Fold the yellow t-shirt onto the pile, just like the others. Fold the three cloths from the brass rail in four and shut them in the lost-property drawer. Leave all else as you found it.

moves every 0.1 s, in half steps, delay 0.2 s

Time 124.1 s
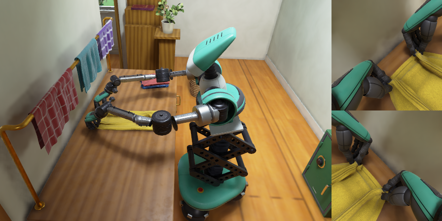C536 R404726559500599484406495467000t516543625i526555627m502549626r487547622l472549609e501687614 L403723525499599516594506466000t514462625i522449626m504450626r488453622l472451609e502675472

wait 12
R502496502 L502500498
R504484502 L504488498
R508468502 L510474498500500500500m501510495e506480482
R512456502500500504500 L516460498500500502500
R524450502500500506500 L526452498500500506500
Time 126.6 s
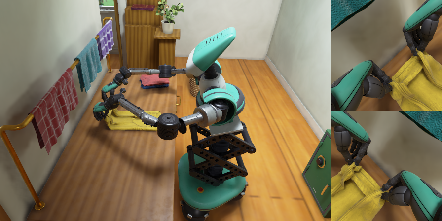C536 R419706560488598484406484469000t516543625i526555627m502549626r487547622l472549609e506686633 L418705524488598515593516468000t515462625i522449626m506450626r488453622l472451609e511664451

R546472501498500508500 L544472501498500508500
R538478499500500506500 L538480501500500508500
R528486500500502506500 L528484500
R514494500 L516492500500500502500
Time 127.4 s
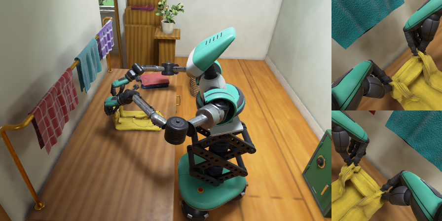C536 R431698559479597484408475470000t516544625i526555627m502549626r487547622l472549609e510687640 L430697524479597515592525468000t515462625i522449626m506450626r488453622l472451609e517662444

hold
B496500500
B484500500
B467501500
B453501500
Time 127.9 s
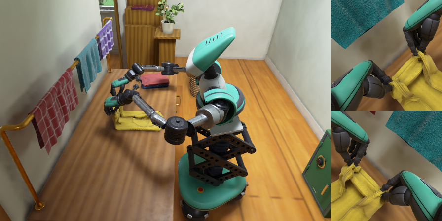C536 R431699559480597484408476470000t516544625i526555627m502549626r487547622l472549609e512687640 L430697524479597515592524468000t515462625i522449626m506450626r488453622l472451609e519662444

B445501500
B445501500
B453501500
B467501500
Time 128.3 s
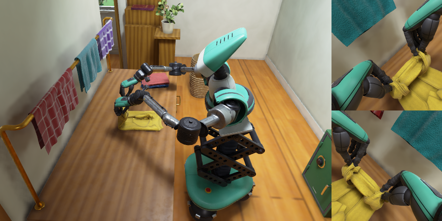C536 R451698559479597484408475470000t516544625i526555627m502549626r487547622l472549609e533687640 L450696524479597515592525468000t515462625i522449626m506450626r488453622l472451609e540662443

B485500500
hold
hold
hold
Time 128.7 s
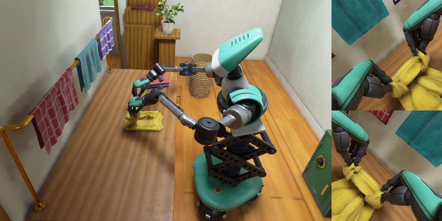C536 R464698559479596484408475470000t516544625i526555627m502549626r487547622l472549609e542687640 L463696524478596515591525468000t515462625i522449626m506450626r488453622l472451609e549662443

hold
hold
R502498500
hold
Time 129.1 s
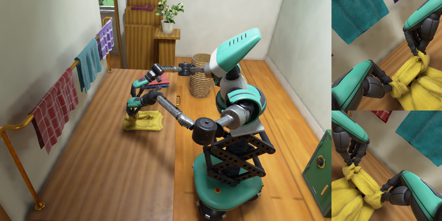C536 R462698559480597484408476470000t516544625i526555627m502549626r487547622l472549609e541687640 L461697524479597515592525468000t515462625i522449626m506450626r488453622l472451609e548662443

hold
hold
hold
R510502500500500502500 L510502500500500502500
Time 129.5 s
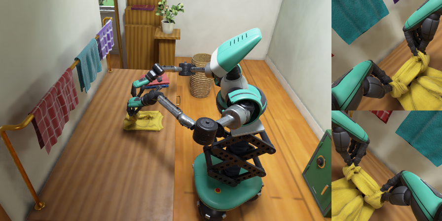C536 R462699559480597484408476470000t516544625i526555627m502549626r487547622l472549609e541687640 L461697524479597515592525468000t515462625i522449626m506450626r488453622l472451609e548662443

R520508500500500506500 L520510500500498506500
R530516500500502510500 L530516500500498508500
R538518499500502512500 L538518499498498512500
R542524499500502512500 L544522499498498512500
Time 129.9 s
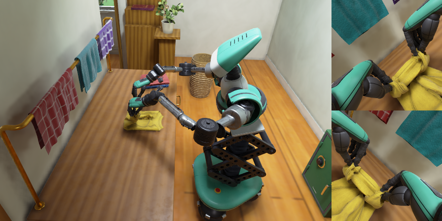C536 R464699559477596484408473470000t516544625i526555627m502549626r487547622l472549609e543688642 L463698524476596515591527469000t515462625i522449626m506450626r488453622l472451609e550663441

R544526501500502512500 L546528499500498514500
R544530501498502512500 L546528499500498512500
R544530499498502512500 L546530501500498510500
R544532499500502510500 L544530501498498510500
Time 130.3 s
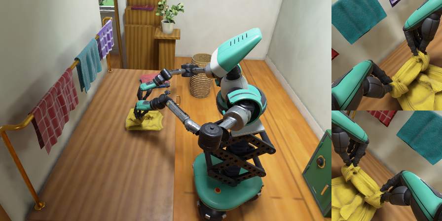C536 R473704559468594484411465472000t516544625i526555627m502549626r487547622l472549609e549693647 L472703523467593514589535470000t515462625i522449626m506450626r488453622l472451609e555667436

R542532499500500508500 L542532501498500508500e518514486
R538532499500500508500 L538532499500500508500e518512488
R534530500500500506500 L534530502500500506500
R528524500500502506500 L528524500500498506500
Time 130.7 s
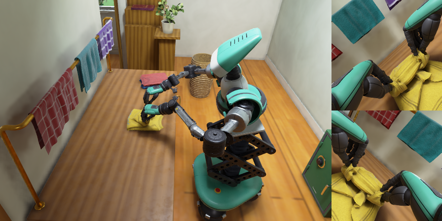C536 R481711559462591484413459472000t516544625i526555627m502549626r487547622l472549609e554697650 L480709523461591513586541471000t515462625i522449626m506450626r488453622l472451609e559671433

R520520500 L520520500
R510510502 L510512500500500502500
L504504500
hold
